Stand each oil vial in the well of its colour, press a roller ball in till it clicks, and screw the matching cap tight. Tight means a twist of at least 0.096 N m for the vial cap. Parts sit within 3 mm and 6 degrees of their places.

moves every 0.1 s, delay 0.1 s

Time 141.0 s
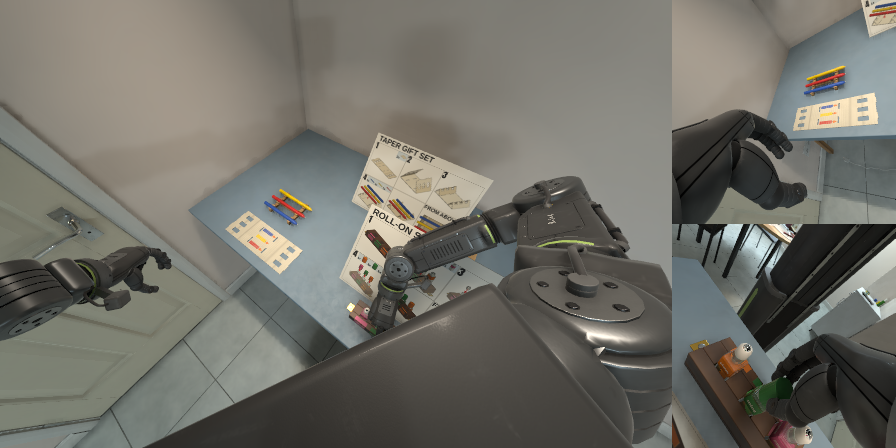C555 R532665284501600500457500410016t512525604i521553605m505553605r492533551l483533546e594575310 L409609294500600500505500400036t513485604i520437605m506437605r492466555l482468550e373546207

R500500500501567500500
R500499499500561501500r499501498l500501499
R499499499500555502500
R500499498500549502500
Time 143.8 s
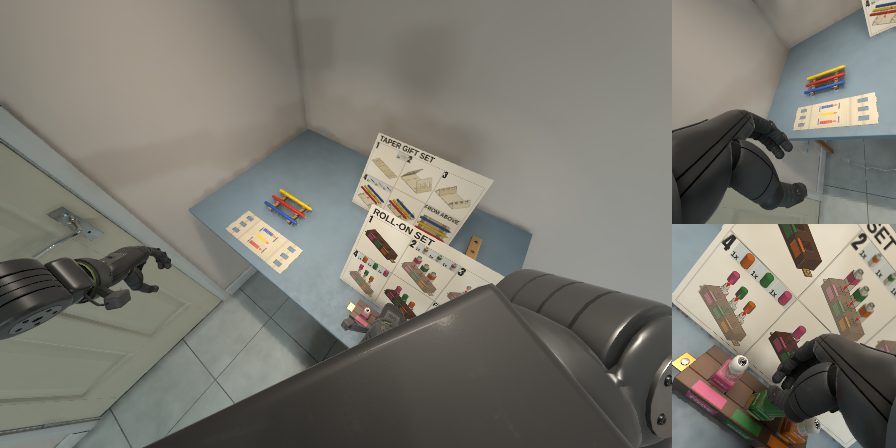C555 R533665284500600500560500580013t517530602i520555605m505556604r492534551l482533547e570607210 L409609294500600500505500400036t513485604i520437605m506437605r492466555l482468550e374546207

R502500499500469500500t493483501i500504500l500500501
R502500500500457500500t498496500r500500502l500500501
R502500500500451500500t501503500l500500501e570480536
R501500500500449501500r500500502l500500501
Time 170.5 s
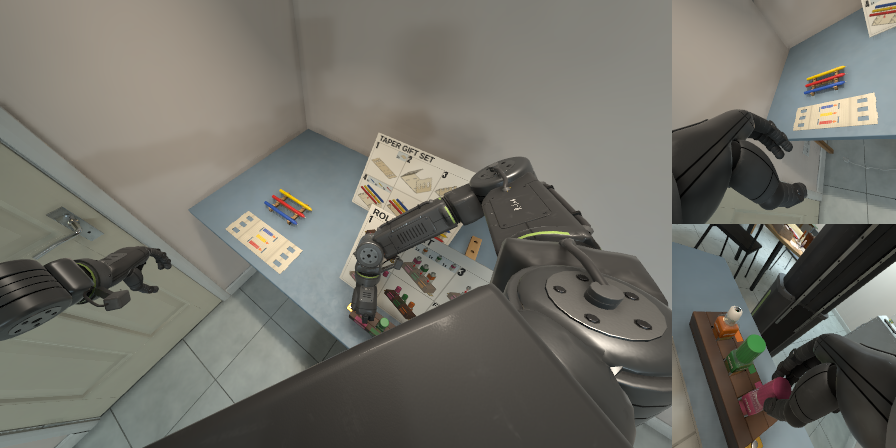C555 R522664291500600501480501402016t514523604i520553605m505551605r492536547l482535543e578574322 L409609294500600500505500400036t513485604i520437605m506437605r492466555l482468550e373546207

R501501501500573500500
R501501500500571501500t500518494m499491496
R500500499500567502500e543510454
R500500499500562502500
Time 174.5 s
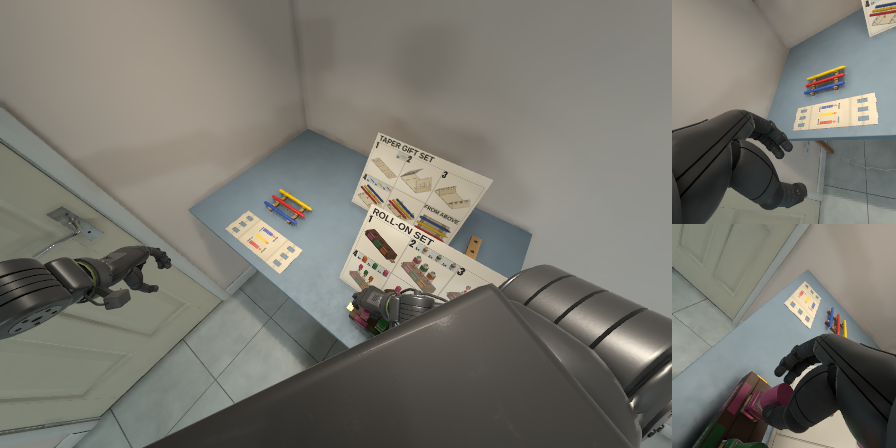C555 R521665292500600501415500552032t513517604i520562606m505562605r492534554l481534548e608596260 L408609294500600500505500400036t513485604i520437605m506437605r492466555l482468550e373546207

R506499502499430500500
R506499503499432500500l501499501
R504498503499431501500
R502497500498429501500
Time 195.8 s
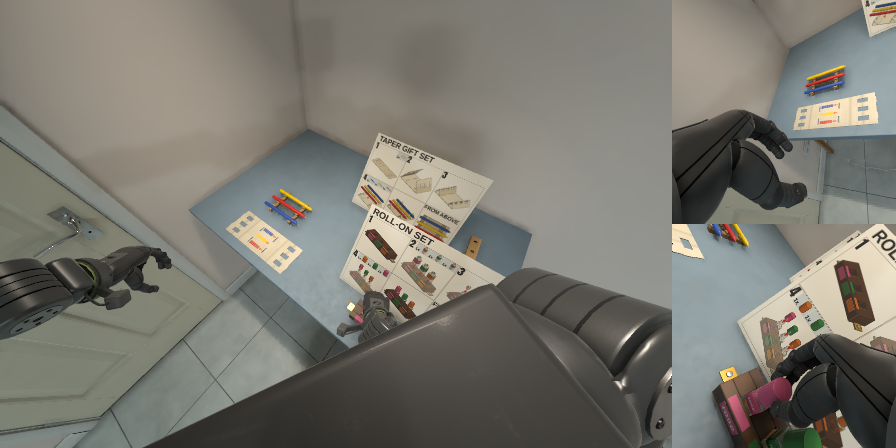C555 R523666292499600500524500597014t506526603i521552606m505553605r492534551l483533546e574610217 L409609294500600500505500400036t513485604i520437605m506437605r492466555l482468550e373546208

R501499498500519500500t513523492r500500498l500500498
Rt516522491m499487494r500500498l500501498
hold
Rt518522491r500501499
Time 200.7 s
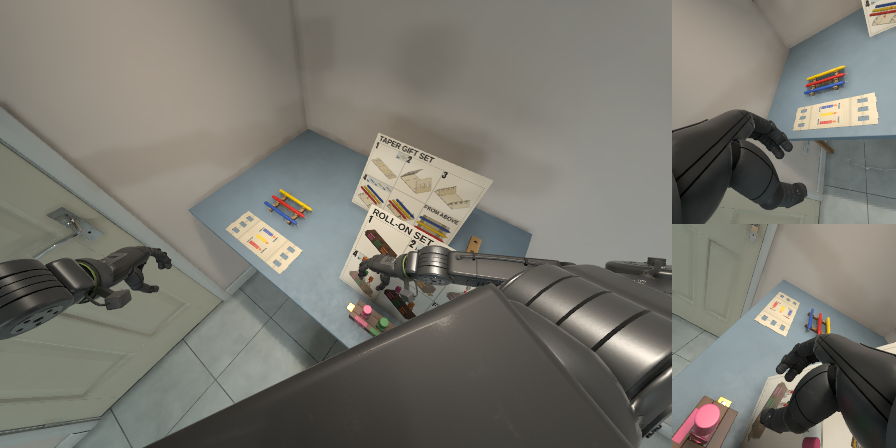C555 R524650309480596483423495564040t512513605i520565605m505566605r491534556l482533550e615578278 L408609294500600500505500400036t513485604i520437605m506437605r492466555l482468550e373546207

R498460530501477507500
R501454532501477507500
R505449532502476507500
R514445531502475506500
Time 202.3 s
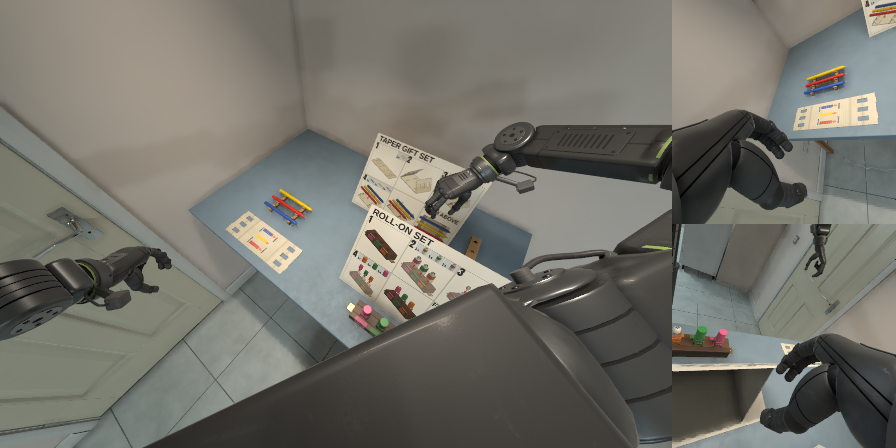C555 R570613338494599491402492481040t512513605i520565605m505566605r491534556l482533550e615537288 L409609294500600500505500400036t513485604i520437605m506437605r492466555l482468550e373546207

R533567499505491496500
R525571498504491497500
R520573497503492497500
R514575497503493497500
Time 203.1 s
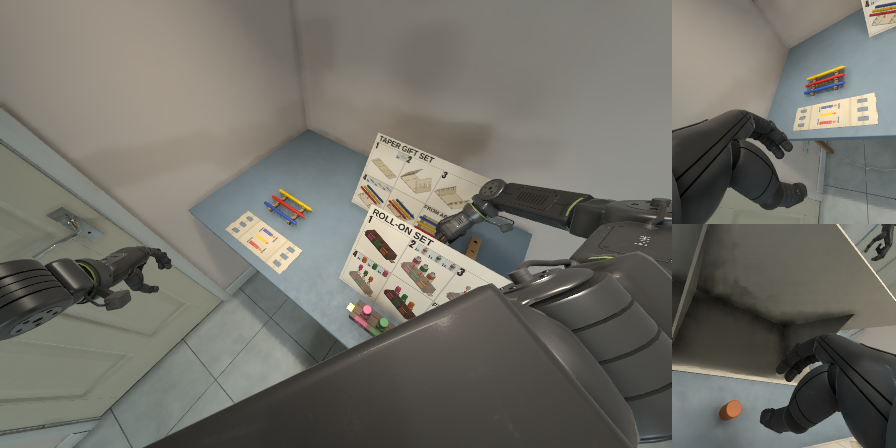C555 R586657340498600499407498463040t512513605i520565605m505566605r491534556l482533550e611570292 L408609294500600500505500400036t513485604i520437605m506437605r492466555l482468550e373546207

R500543496500497498500
R499526497
hold
R499504497500499499500
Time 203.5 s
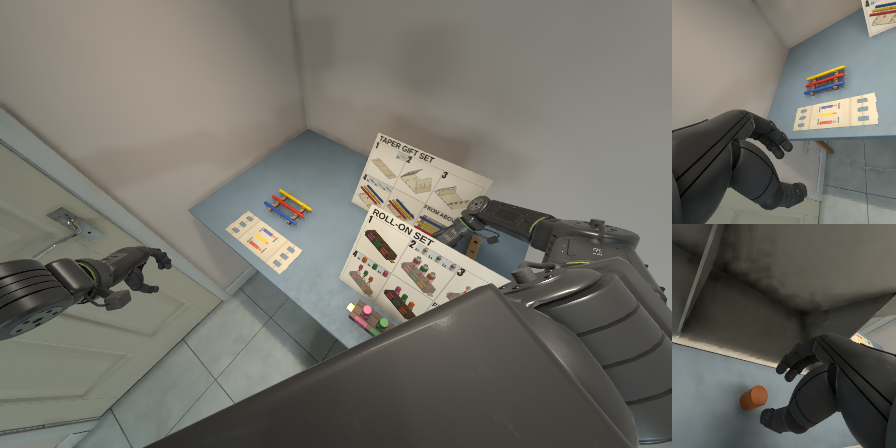C555 R587672339499600500408499460040t512513605i520565605m505566605r491534556l482533550e604583294 L409609294500600500505500400036t513485604i520437605m506437605r492466555l482468550e373546207

hold
hold
hold
R500500499
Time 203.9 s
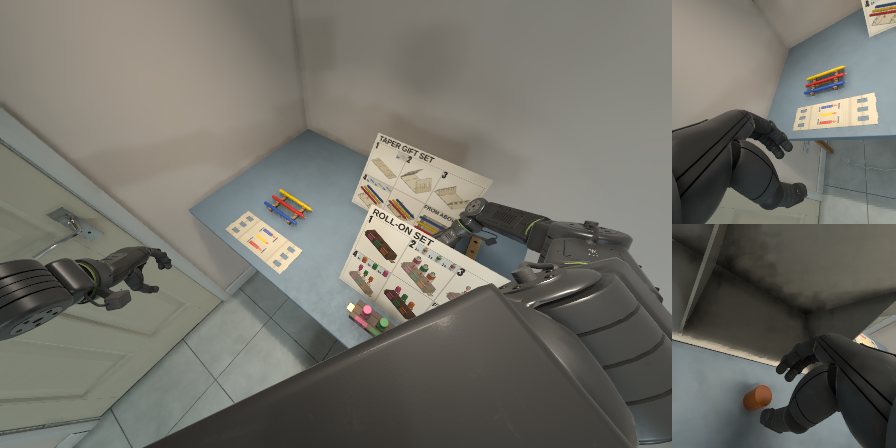C555 R586674339500600500409500459040t512513605i520565605m505566605r491534556l482533550e603584294 L409609294500600500505500400036t513485604i520437605m506437605r492466555l482468550e373546207

R500501499t500503500i500497500m500497500
R501509498t501504499i500498500m500498499
R501518496t501513498i499495500m500494499r500500498l501500499
R501524496t500502500i499500500m500499500r500499500l501500500
R500524497t500508499i499496500m500496500r500500499l500500499
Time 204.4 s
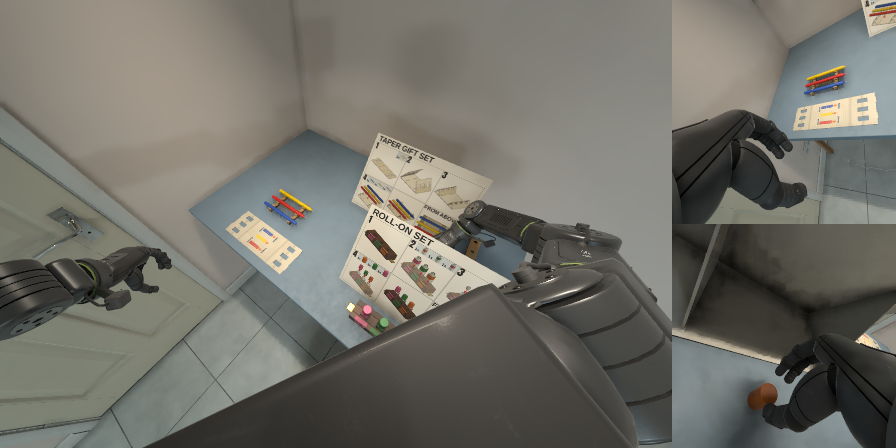C555 R587677339500600500409500459028t513521604i520562605m505562605r491534555l482533550e602586295 L409609294500600500505500400036t513485604i520437605m506437605r492466555l482468550e373546207

R500517499t500495501i500500501m500501501r500500501l500500501
Ri501500500
R500502499
hold
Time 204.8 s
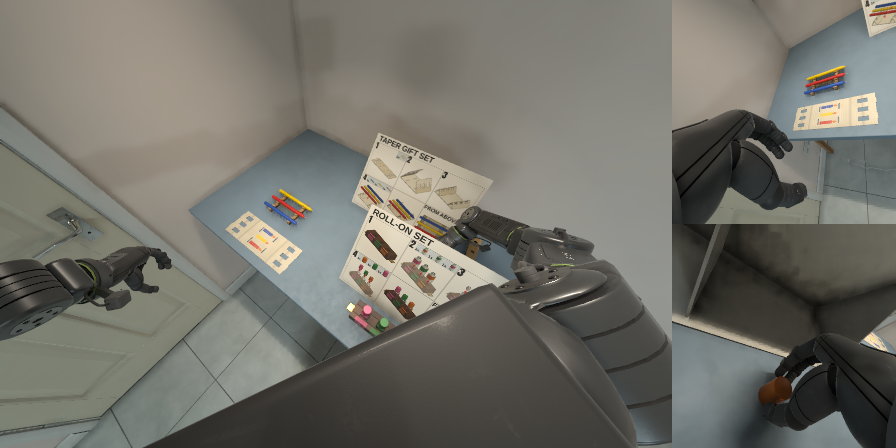C555 R587683339500600499409500459031t513518604i520561605m505562606r491534556l482533550e597591296 L409609294500600500505500400036t513485604i520437605m506437605r492466555l482468550e373546207

hold
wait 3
R499499499
hold
hold
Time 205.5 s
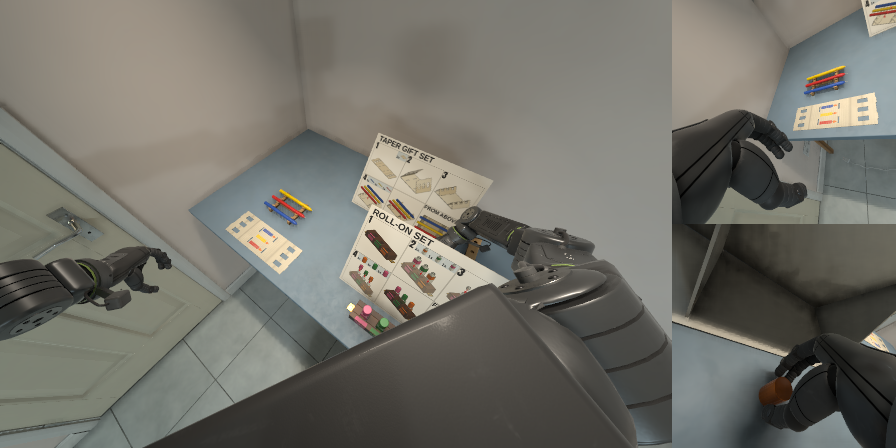C555 R587683338500600500409500459032t513517605i520562605m505562606r491534556l482533550e597591296 L409609294500600500505500400036t513485604i520437605m506437605r492466555l482468550e373546207

hold
Rt500503500i500498500m500496500
R500499499501501500500t500506500i500496500m500494500
Ri500496500
Rt500505500i500496500m500494500
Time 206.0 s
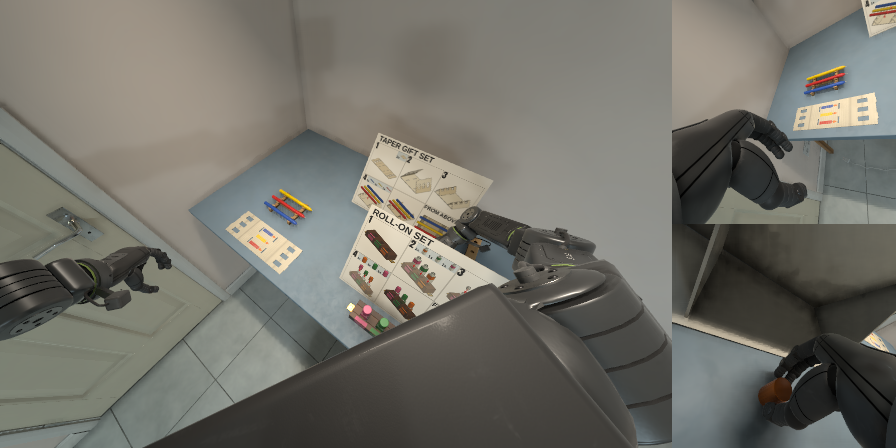C555 R587683338500600500409500460025t513521605i520559605m505558606r491534556l482533550e597591296 L409609294500600500505500400036t513485604i520437605m506437605r492466555l482468550e373546207

R500499499500500500500t500504500i500496500m500494500
Rt500504500i500496501m500494500
Rt499499500i500496500m500500499
Ri500495500
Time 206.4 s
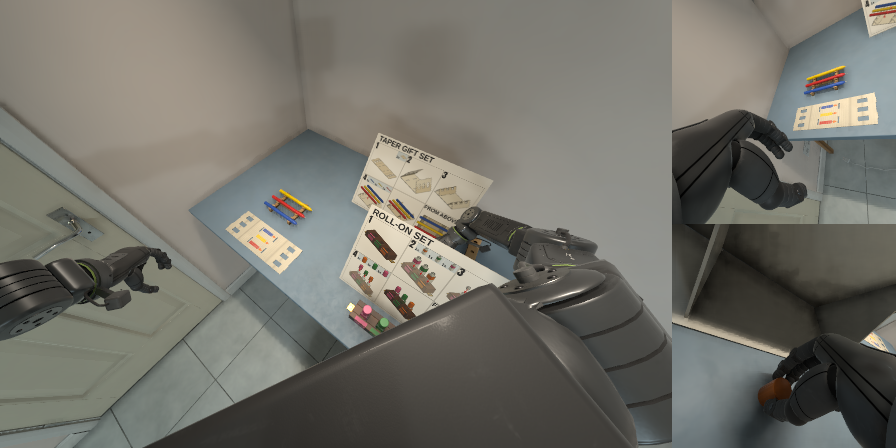C555 R587682338500600500408500460019t513523605i520555606m505554607r491534556l482533550e598591296 L409609294500600500505500400036t513485604i520437605m506437605r492466555l482468550e373546207

R500497499t500504499i500498500m500496499
R500495499t501511497i499497499m500493498r500500499l500500499
R500492499t502515496i499496498m500492498r500500497l501500498
R500490498i499495498
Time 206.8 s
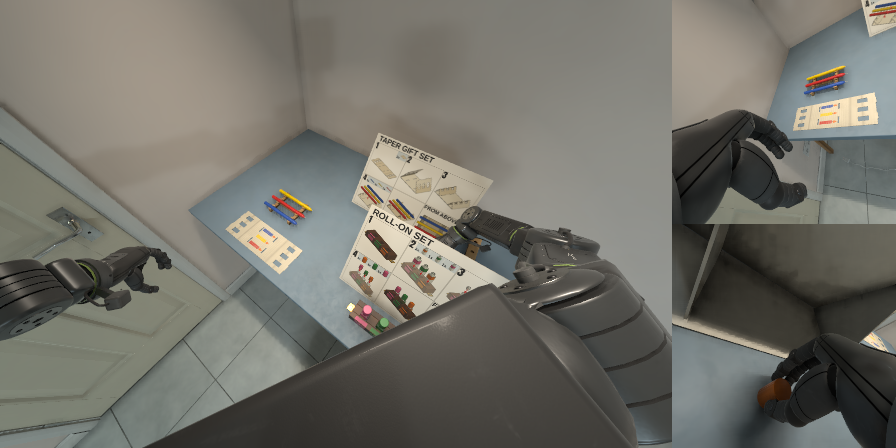C555 R587682338500600500408500460017t513523605i520553606m505553606r491534555l482533550e598591295 L409609294500600500505500400036t513485604i520437605m506437605r492466555l482468550e373546207

R500487498l501500498
R500484498r500500498l501500498
R500487499i499494499m500492497r500500498
Rt501514497r500500498l500500498
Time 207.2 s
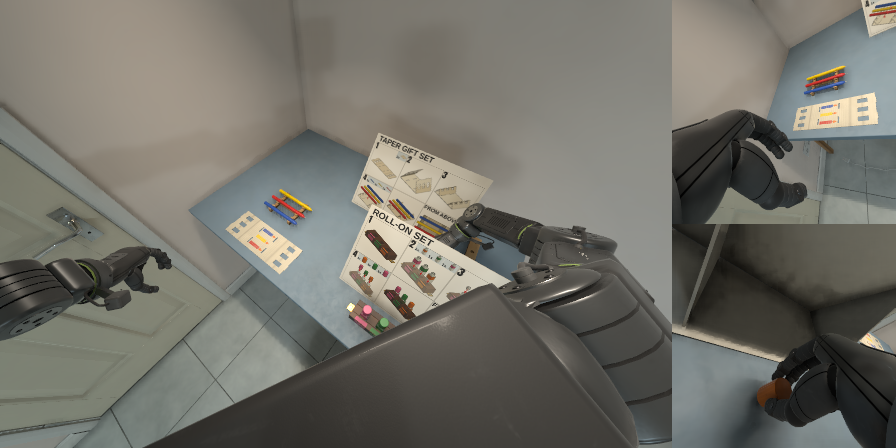C555 R587678338500600500408500460017t513524604i520553605m505553606r491534552l483533547e601588294 L409609294500600500505500400036t513485604i520437605m506437605r492466555l482468550e373546207

Rt501514496i499494498r500500498l500500498
Rm499492497r500500498
Rt501515496r500500498l500500498
Rr500501498l500501498
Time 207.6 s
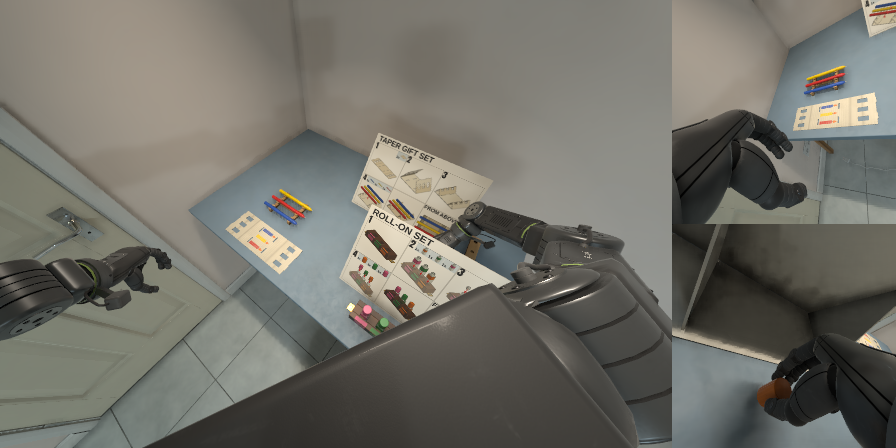C555 R587677338500600500408500460017t513524605i520553605m505553606r492534550l482533545e602586294 L409609294500600500505500400036t513485604i520437605m506437605r492466555l482468550e373546207

R500492499500499500500i499493498m500491496
R500478498r500501498
R500461498500497500500t501516495r500501499l500501499
R500445497500496500500i498493498r500501499
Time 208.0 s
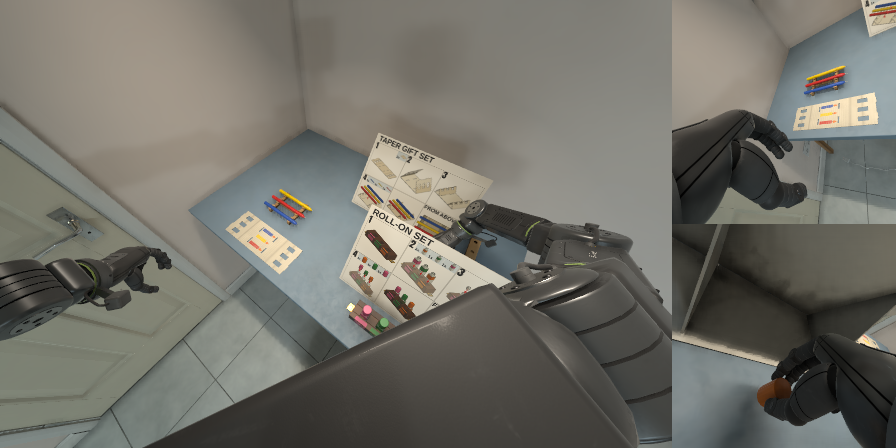C555 R587673338500600500409500459016t513524605i521553605m506553606r492535548l482534543e604585293 L409609294500600500505500400036t513485604i520437605m506437605r492466555l482468550e373546207

R500435495500495500500t501517495m499491496
R500429494500493500500r500501499l500501500
R499427491500492500500
R499426488500490500500
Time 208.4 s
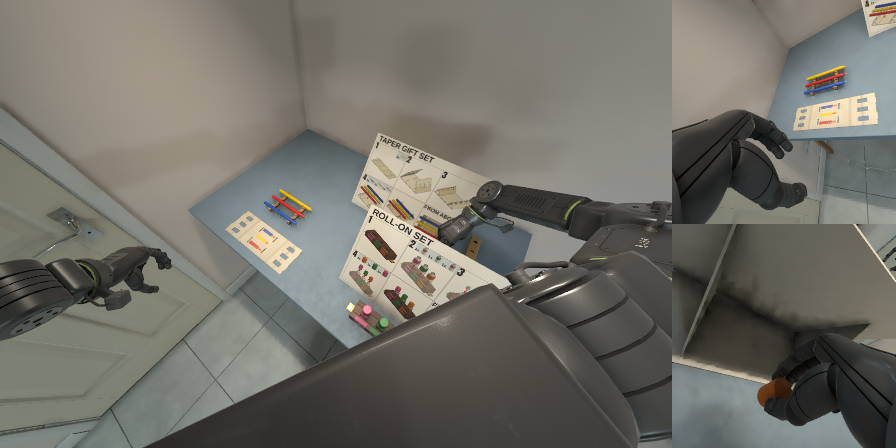C555 R587653337501600501411501454016t513524605i520553605m505553605r492536547l482535543e612568291 L408609294500600500505500400036t513485604i520437605m506437605r492466555l482468550e373546207

R498427484500489500500
R498428480500487500500e503432492
R496431473499484501500e500435486
R494434466499482501500e497438482
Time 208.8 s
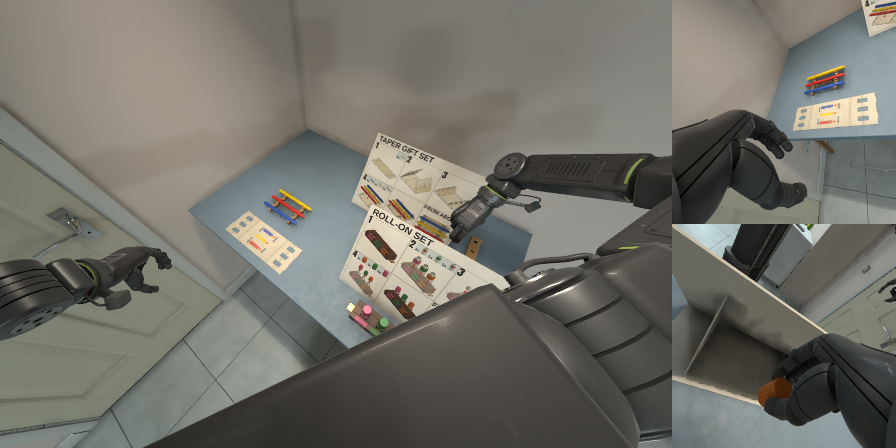C555 R586629333502600502418503443016t513524605i520553605m505552605r492536547l482535543e615544290 L408609294500600500505500400036t513485604i520437605m506437605r492466555l482468550e373546207

R490442457499480502500e494441479
R485452449498479504500e493447476
R478468442497479505500e493459478
R472486439497481505500e494472483
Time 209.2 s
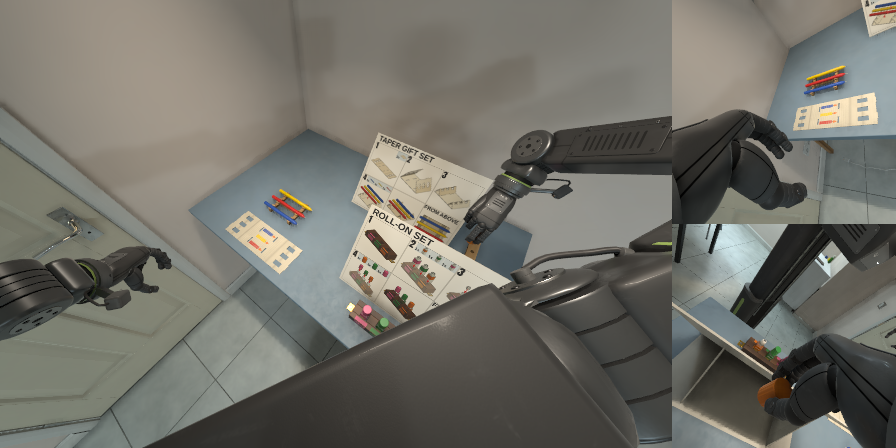C555 R583611320500600502433501426016t513524605i520553605m505552605r492536547l482535543e614524283 L409609294500600500505500400036t513485604i520437605m506437605r492466555l482468550e373546207

R466504440497483504500
R463519443497486503500
R461531448497489502500
R460539453498492501500
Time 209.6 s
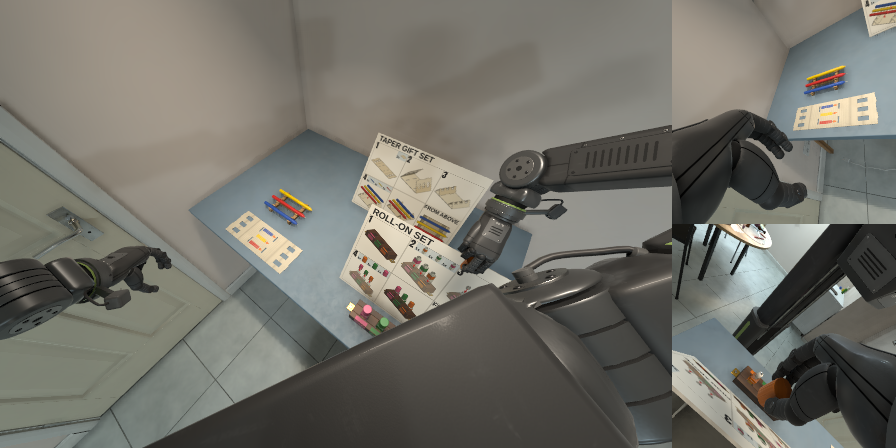C555 R572612301496600499448497415016t513524605i520553605m505552605r492536547l482535543e613517280 L409609294500600500505500400036t513485604i520437605m506437605r492466555l482468550e373546207

R460544458499493501500
R460547462500494500500
R461550465501495499500
R461553468502496499500
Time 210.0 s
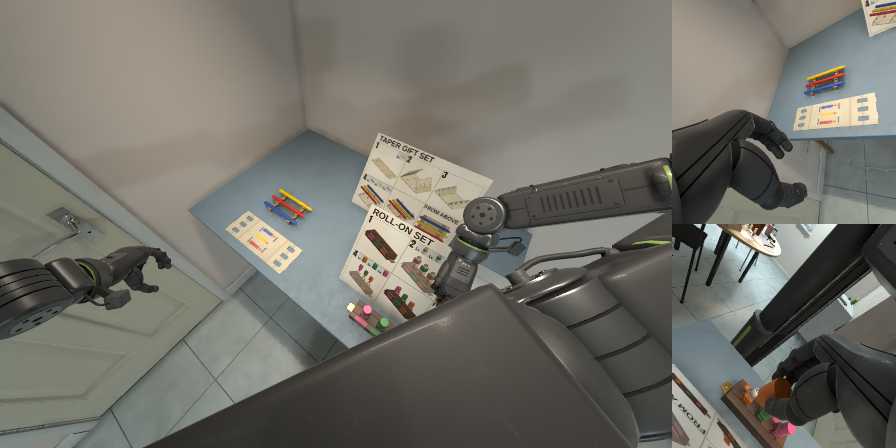C555 R559627287497600497455496411016t513524605i520553605m505552605r492536547l482535543e614529287 L409609294500600500505500400036t513485604i520437605m506437605r492466555l482468550e373546207

R463554471502496499500
R466556474502496498500
R472552479502495498500
R480546484502495498500
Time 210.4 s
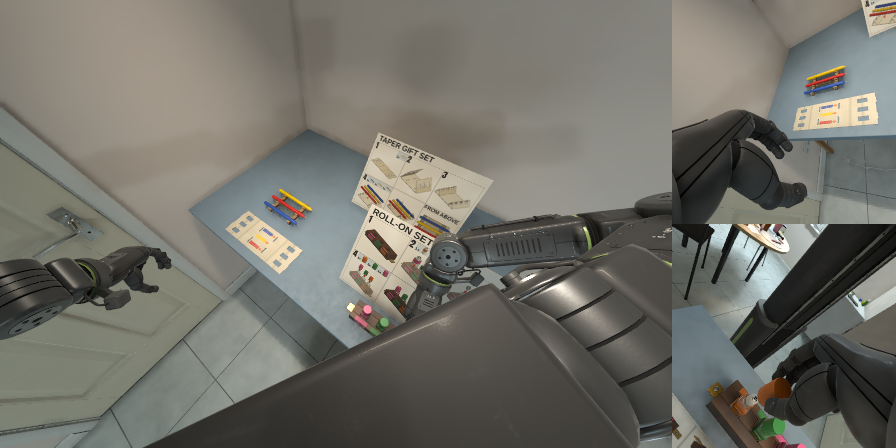C555 R547645278499600498459498409016t513524605i520553605m505552605r492536547l482535543e615558289 L409609294500600500505500400036t513485604i520437605m506437605r492466555l482468550e373546207

R488534491502484499500
R494520494501465500500e479546504
R497508498501451501500e473536518
R498501499500447501500e468521536
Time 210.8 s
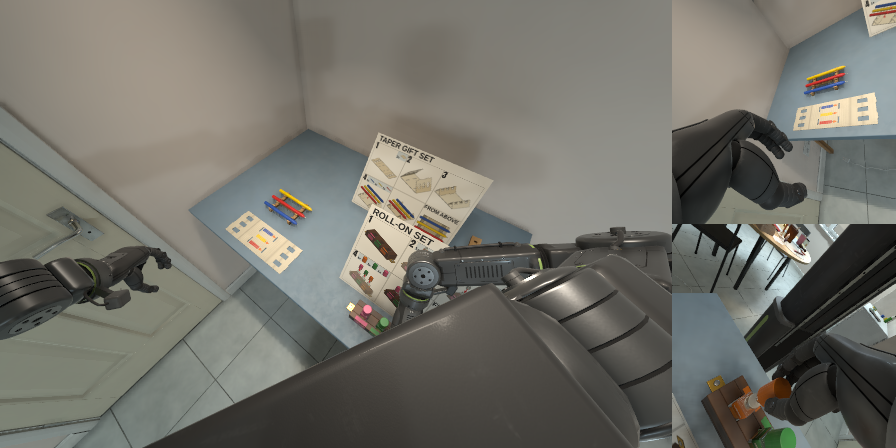C555 R543656275500600500481500402016t513524605i520553605m505552605r492536547l482535543e611578287 L408609294500600500505500400036t513485604i520437605m506437605r492466555l482468550e373546207

R499499500500450500500e463504551
R500499500500451500500e454491563
R502499500501447499500e441484570
R504498501501448499500e437481565
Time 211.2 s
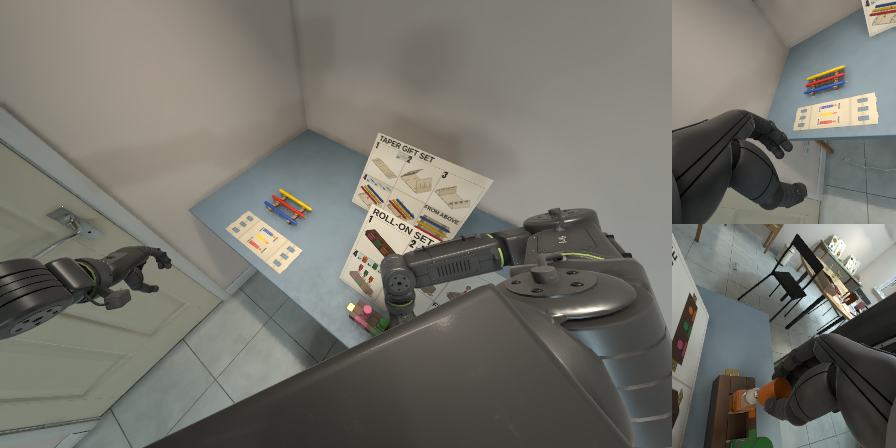C555 R542657275498600500537500407016t513524605i520553605m505552605r492536547l482535543e599583301 L409609294500600500505500400036t513485604i520437605m506437605r492466555l482468550e373546207

R506498502501462498500e451485545
Rt500516495m500490496e472490524
hold
R503499499499498499500
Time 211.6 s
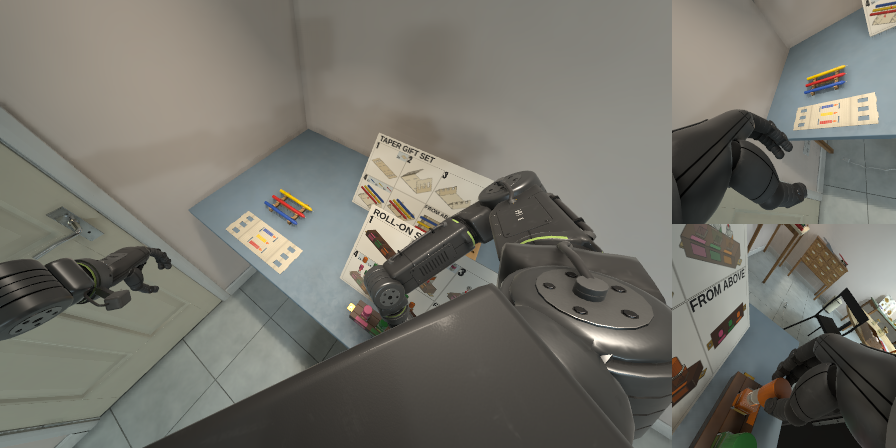C555 R543657275499600501571501429016t513524605i520553605m505552605r492536547l482535543e584579317 L409609294500600500505500400036t513485604i520437605m506437605r492466555l482468550e374546207

hold
hold
R501505498
R502509497e495502502
